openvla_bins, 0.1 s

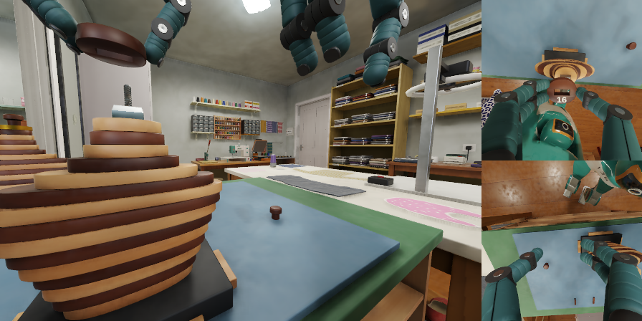R 90 -84 131, -1 100 9, -89 3 -45, 58, tips 0 -38 145, 12 37 146, -12 37 147. L -108 -106 136, -1 100 8, 87 -3 50, 39, tips 0 30 145, 12 -26 146, -12 -27 146. Base. Head 0 5. Camera 1033, 0 -100 -9

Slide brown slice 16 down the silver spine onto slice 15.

128 128 128 128 128 128 117 128 128 128 128 128 128 128 128 128 128 128 128 128 128 128 50 128 128 128 128 128 128 128 128 128 128 129 127 128 128
